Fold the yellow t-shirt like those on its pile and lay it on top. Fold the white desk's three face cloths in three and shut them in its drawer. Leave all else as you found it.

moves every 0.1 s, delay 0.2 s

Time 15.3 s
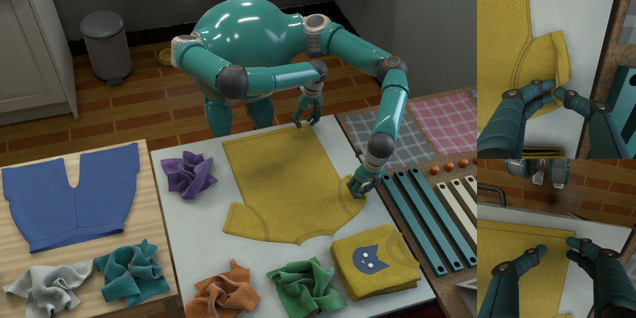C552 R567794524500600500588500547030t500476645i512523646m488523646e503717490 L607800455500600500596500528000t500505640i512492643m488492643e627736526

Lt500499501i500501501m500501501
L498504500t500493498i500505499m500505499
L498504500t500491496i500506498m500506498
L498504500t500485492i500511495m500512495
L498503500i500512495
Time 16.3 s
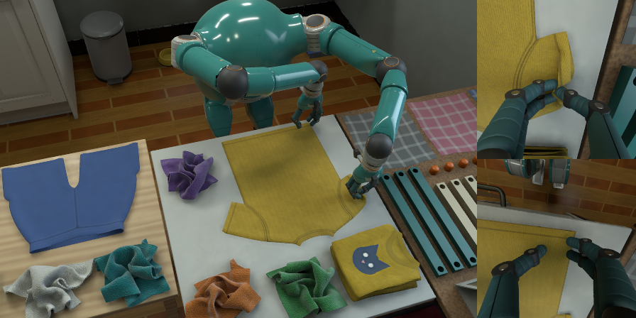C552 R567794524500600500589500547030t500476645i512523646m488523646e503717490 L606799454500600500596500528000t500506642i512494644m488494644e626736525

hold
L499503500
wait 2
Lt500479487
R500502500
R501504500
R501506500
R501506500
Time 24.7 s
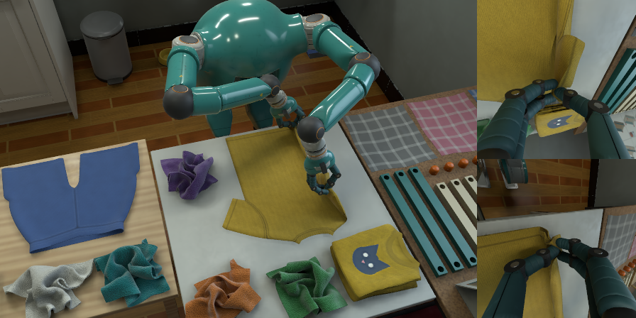C552 R557792520548587513584451523000t500496641i512507644m488507644e466725478 L574780445533593483591473530000t500505642i512494644m488494644e600724514

R495502499502502495500 L483510496498500496500
R496502499502501495500 L483510496498500496500
R496503499503501495500 L484511497498500497500
R496503499503502495500 L485513497498500497500
R496504499503502496500 L486514497497501497500
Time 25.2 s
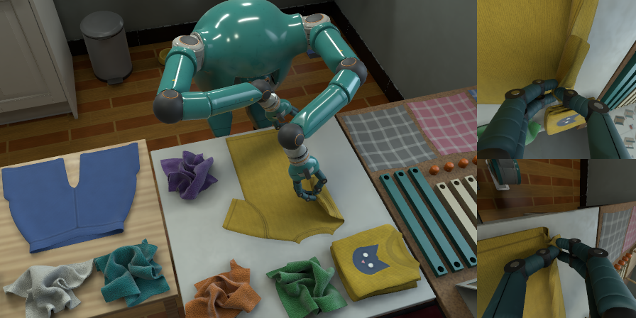C552 R555793520556581516579442517000t500496641i512507644m488507644e457730477 L564786442540589480589467531000t500505642i512494644m488494644e589727511

R496505499503502496500 L486514497497501498500
R497505499502502496500 L488513497498500498500i500517492
R497504499502501496500 L490512498498500498500
R497503499501501497500 L492510499
R498503500501501498500 L495507499499500499500
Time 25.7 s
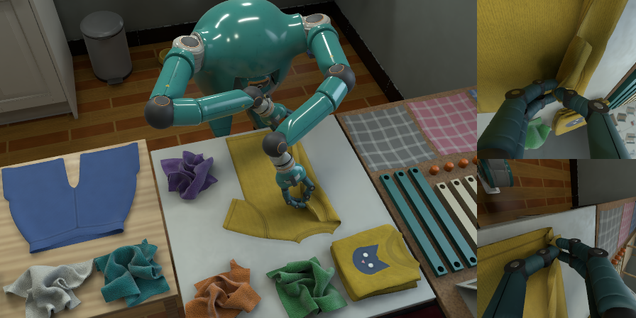C552 R553795519563576518575435512000t500496641i512507644m488507644e450735477 L557793440544586476588464532000t500505642i512494644m488494644e581732509

L498504499
hold
L500500500
hold
Ri500483491
R499499499t500511494i500490495m500489495 L498498499t500488493i500509495m500508496
R498498499t500496501i500503500m500503500 L497497499500500501500t500505500i500494500m500494501
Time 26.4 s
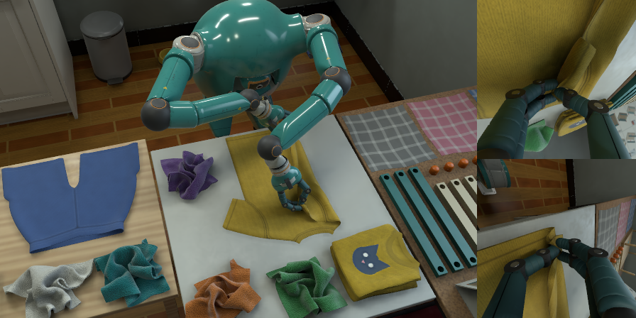C552 R553796519564574518574433510000t500496641i512507644m488507644e449736477 L556795440545586475587464532000t500505642i512494644m488494644e579733509

R497497500t500484504i500513502m500512502 L495496499t500517503i500484502m500484503
R497497500t500482504i500514502m500514502 L496496499500501501500t500520504i500482503m500482503
R497497499t500486503i500511502 L496497499499501501500t500515503m500487502
R497497499t500494501i500505501m500505501 L496497499499500501500t500505501i500495501m500495501
R497497499500500501500t500490500i500510500m500510500 L496497499500500501500t500509500i500491500m500491500
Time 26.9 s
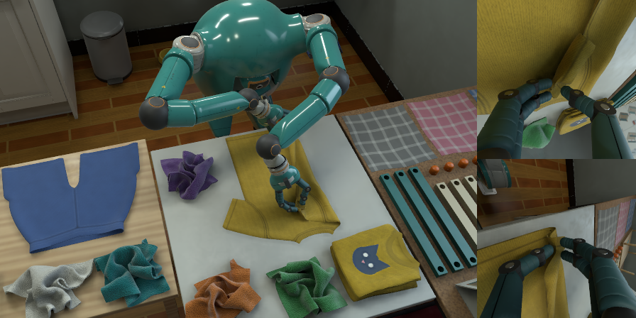C552 R552795518564574518574433510016t500483645i512516646m488516646e447735477 L554794440544586475588465532019t500519644i512482646m488482646e578732509

R497496499t500490500i500510500m500510500 L496497499500500502500t500515500i500485500m500485500
R497496499499500502500t500493500 L496497499
R497496500t500497500 L496497499
R497497500499500502500 L496497499500501501500
R496497499500500502500 L496497499
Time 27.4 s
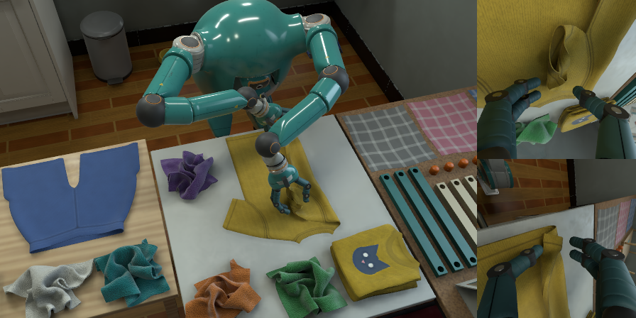C552 R550793518563576518575435511043t500469645i512529646m488529647e446733478 L552792439541587474589468532053t500536645i512465647m488466647e578732509

R496496499500500502500 L496496499499500502500
R497495499499500502500 L496497499
R497496499499500502500 L497497499500500501500
R496496499500500502500e499490503 L496497499500500501500
R496495499500500502500e499490503 L496496499500500502500
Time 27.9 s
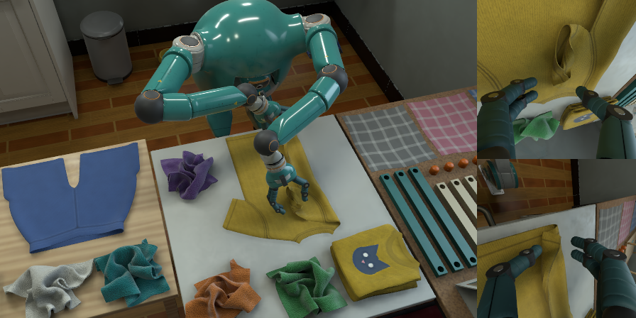C552 R548791517560578517577438512045t500469645i512530646m488531647e445730479 L550790438539588473590470532059t500539645i512462647m488463647e577731509

R496495499500500502500 L496497499
R496496499499500502500 L496497499499501501500
R496496499499500502500 L496497499499501501500
hold
L499500500
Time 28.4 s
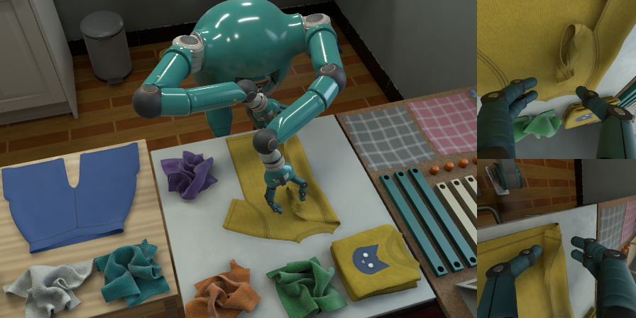C552 R546788517557580516580441512045t500469645i512530646m488531647e444726480 L548789438537589472591472531059t500539645i512462647m488463647e576731509

hold
hold
R502500501499499502500 L503500501500500502500
R505499502499499505500 L505500503500501504500
R509499502498498508500 L509500503499501506500
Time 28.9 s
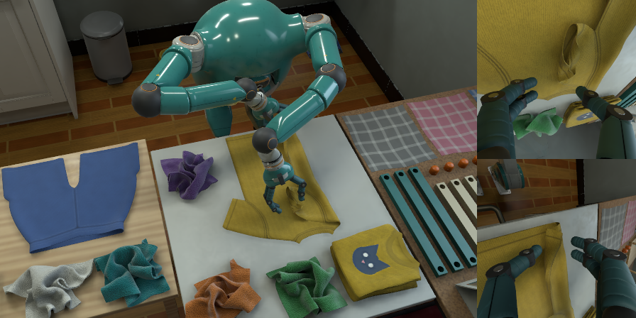C552 R545788517556581516580442512045t500469645i512530646m488531647e445725480 L547788438536589472591473531059t500539645i512462647m488463647e577730509

R511499503497498511500 L510500504499501508500
R512500503496498513500 L511500505499502510500
R512500503495497515500 L511501506498502512500e537496506
R512500504495497516500 L511501506498502512500
R511500504495497515500 L510501505498502512500
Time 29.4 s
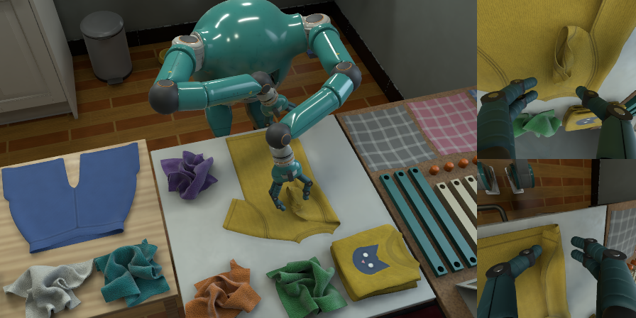C552 R550788518542590513588456518045t500469645i512530646m488531647e458720479 L551788440524592469594485530059t500539645i512462647m488463647e589729510

R509501503495497515500 L508502504498502512500
R507501502495497515500e539488511 L507503504499502512500
R506502502495498515500e536489512 L505503504498502512500
R506504502495498515500e536494512 L503504504498502512500
R504508501496499514500e534500511 L502506503498502512500
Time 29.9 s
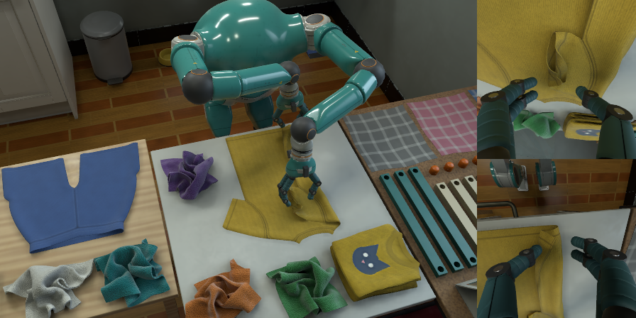C552 R554788520514599505595486526045t500469645i512530646m488531647e481714483 L555789442502593464596508526059t500539645i512462647m488462647e607730515

R503511500497500512500e529503510 L502507501498502511500
R502510500498500509500 L501507501498502508500
R501507500498500506500 L500504501498501505500
R501503500499500503500
L500501500
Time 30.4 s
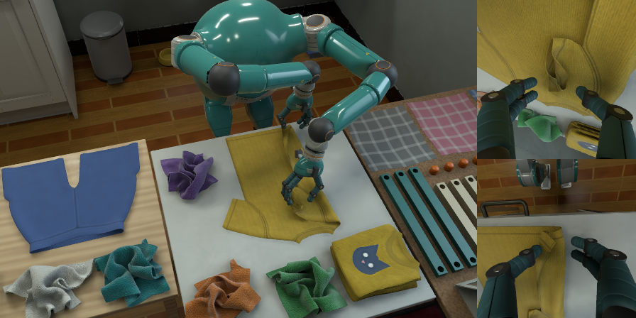C552 R556793520488599497595512528045t500469645i512530646m488531647e499714490 L556792444481590460593529521059t500539645i512462647m488462647e619736520

hold
hold
R498500500 L498500500
R496501499 L495500500
R493501498 L492501499
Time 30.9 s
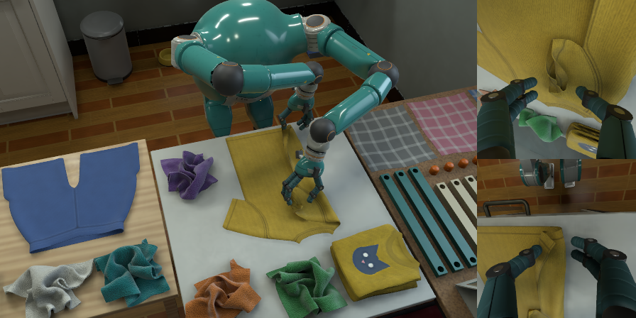C552 R556793520487599496595514528045t500469645i512530646m488531647e499714490 L556793444480589459593530521059t500539645i512462647m488462647e619736520

R491500498 L490501497
R489500498 L488500497
R488501497 L485500497
R487501497 L485500497
R487501497 L485500497
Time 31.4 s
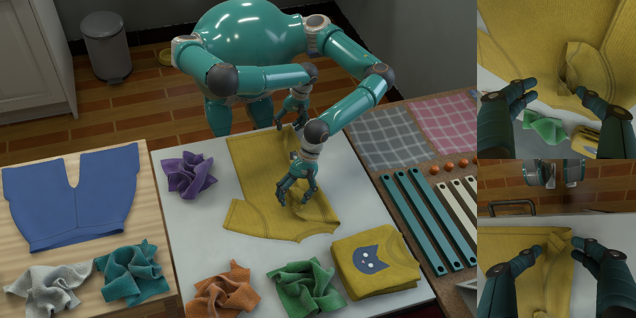C552 R551794519487599496595514528045t500469645i512530646m488531647e494713488 L550793442481589459593530521059t500539645i512462647m488462647e614737518

R487501497 L485500497
R487500497500501500500e489496498 L485501497
R487501497e489495499 L485500497
R487501497 L485500497
R487501497 L485501497
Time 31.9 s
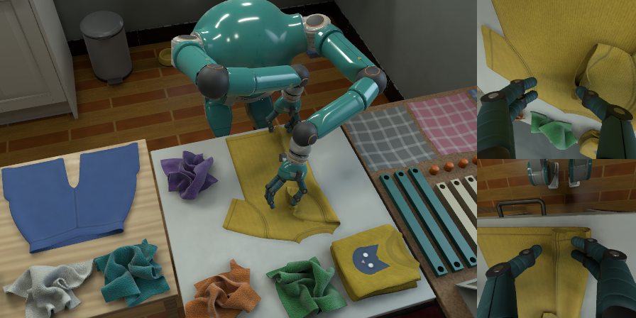C552 R543794517487599496595513527045t500469645i512530646m488531647e488712486 L542793440481589459593530521059t500539645i512462647m488462647e607737514

R487501497 L485500497
R486501497 L485501497
R486502497 L486500497
R488502497 L487500498
R490501498 L488500499
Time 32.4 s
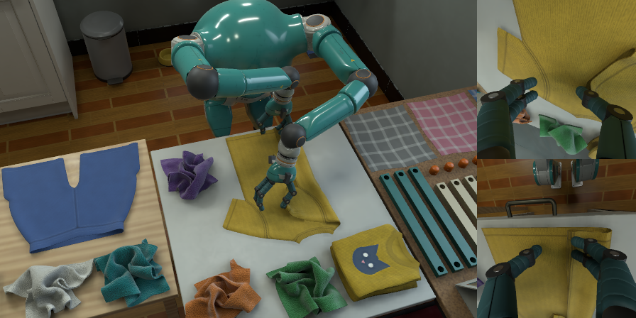C552 R536795515487599496595513527045t500469645i512530646m488531647e481712484 L534793438481589459593530521059t500539645i512462647m488462647e600738511

R492500498 L492500498
R494501499 L494500499
L497500499e497496500
hold
hold
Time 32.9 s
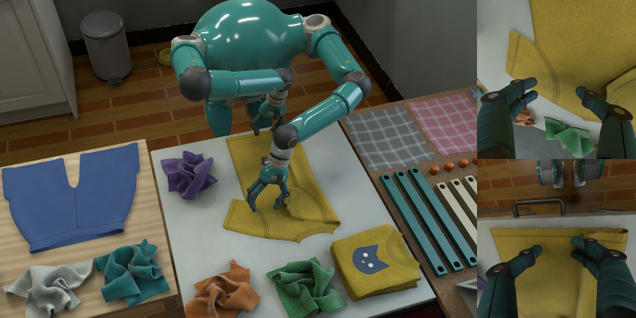C552 R532795514487599496595513527045t500469645i512530646m488531647e477712483 L529793437480589459593530521059t500539645i512462647m488462647e596738510

hold
R494496498t500505500i500495500m500495500 L503498501501503499500t500492500i500508500m500508500
R488492495 L507496503501505498500t500488500i500512500m500512500
R480488493500500499500t500505500i500495500m500495500 L511493505501508496500t500488500i500512500m500512500
R474485491501500498500t500501500i500499500m500499500e461492502 L514491506501511494500t500489500i500511500m500511500
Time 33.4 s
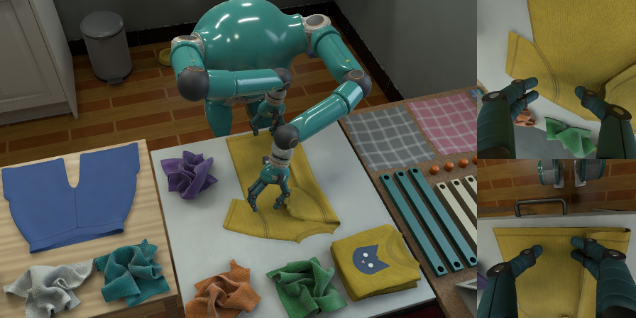C552 R530794513487599496595513527038t500472645i512527646m488527647e474712483 L531793438480590461594529518047t500533646i512468647m488468647e597737511

R468481488501500497500t500508498i500494499m500494499e452491506 L516489508501514492500t500492498i500506498m500506498
R465480487501500497500t500502500i500498500m500497500 L518488509502515491500t500498500i500503500m500503500
R464480487501500498500t500507498i500494499m500494499 L518488510502516491500t500494499i500505499m500505499
R466480486501499498500t500498501i500500501m500500501 L518488510501516492500t500485495i500512497m500512497
R469481486501500498500t500498501 L516489511502515492500t500497500i500502500m500502500
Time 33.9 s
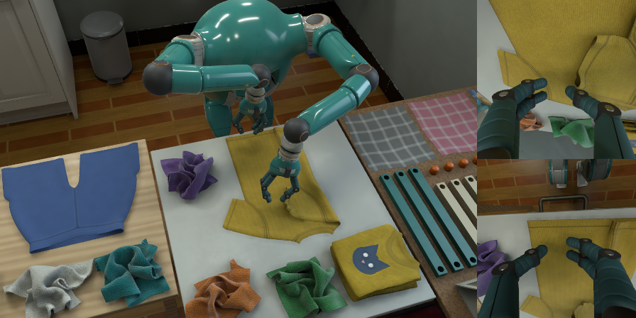C552 R513784506492600498596508527027t500478645i512522646m488522646e447709486 L540787443484593468599514493026t500522645i512479646m488479646e602732513

R472483485500500497500 L514490511502515491500t500505502i500497501m500497501
R475486485500500497500i500501500m500501500 L511491512502516491500
R479488484501500498500e472503516 L510493512501516491500i500497501m500497501
R485490483501500498500 L508495513501516491500
R489492483501500498500 L506496514502516492500
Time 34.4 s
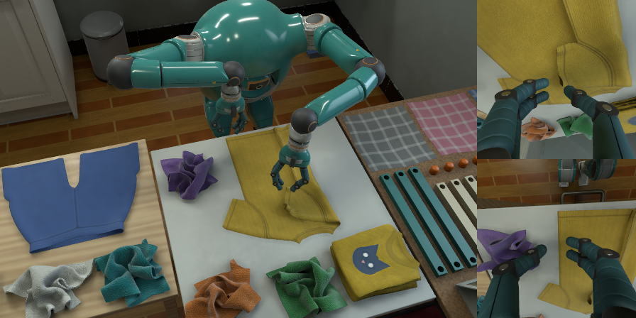C552 R498775497498600499596502528029t500476646i512523647m488523647e425711494 L547782450491596475593499464024t500521645i512480646m488480646e606728515

R491494482500500499500 L503496515502516494500
R494495481499500500500 L502497515502517496500
R495496482498500500500 L501498517502517496500
R495496482 L501499518502517497500
R495496481 L500498519502517497500
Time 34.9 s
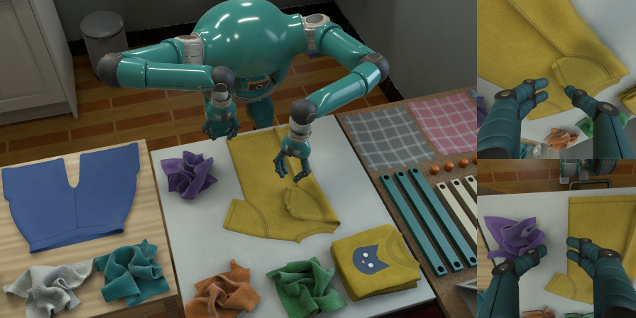C552 R494771487500600499596501528030t500476646i512523647m488523647e419714497 L549780458495598480577491436025t500521645i512479646m488480646e609726517

R496497481498500500500 L500498519502517497500
R495497481 L500498519501518497500
R495497481499500499500 L499499520501518497500
R496497481498500499500 L498499520502517496500
R496497481 L498498520502517496500
